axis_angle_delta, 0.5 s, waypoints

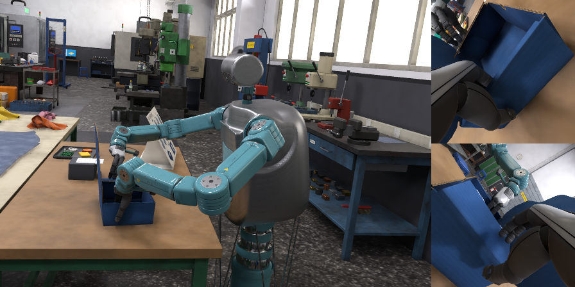R 574 -82 95, 25 46 -85, -14 89 44, 55, tips 15 13 124, 21 83 126, 4 81 125. L 541 156 29, 21 2 -98, -13 99 0, 4, tips 14 -35 123, 20 -54 125, 4 -55 124. Base. Camera 507 1492 577, -20 -96 -20, -98 18 9

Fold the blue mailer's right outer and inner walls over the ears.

right position: 0.1 0.5 -3.5; rotation: -0.96 0.09 0.25 15.1; gripper: 4.4; thumb: 0.0 0.5 0.0; index: 0.0 -0.2 0.0; middle: 0.0 -0.7 0.0
left position: 0.0 0.1 -0.3; rotation: 0.72 -0.35 0.59 0.3; gripper: 0.0; thumb: 0.0 -1.9 -0.7; index: 0.0 1.3 -0.6; middle: 0.1 0.5 -0.2
base: 0.0 0.0 0.0
